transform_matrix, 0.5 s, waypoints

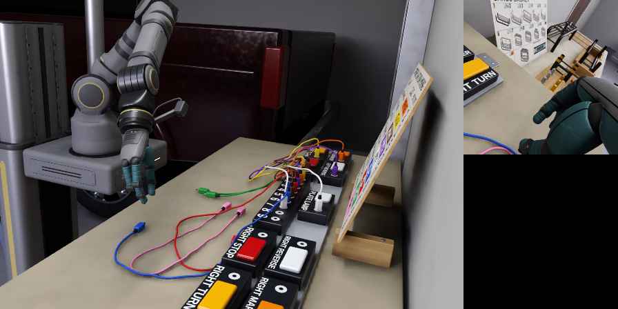R 414 -316 146, 29 3 -96, 13 -99 0, 12, tips 12 23 104, 13 57 105, 5 36 63. Base. Camera 777 -897 432, -33 90 -29, 93 36 6
matrix: 0.949 0.133 0.288 0.414 0.128 -0.991 0.034 -0.316 0.290 0.004 -0.957 0.146; gripper: 0.012; thumb: 0.012 0.023 0.104; index: 0.013 0.057 0.105; middle: 0.005 0.036 0.063
base: 0.000 0.000 0.000

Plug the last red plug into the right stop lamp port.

matrix: 0.991 0.133 -0.002 0.503 0.133 -0.991 -0.004 -0.290 -0.003 0.004 -1.000 0.053; index: 0.013 0.058 0.105; middle: 0.005 0.036 0.062
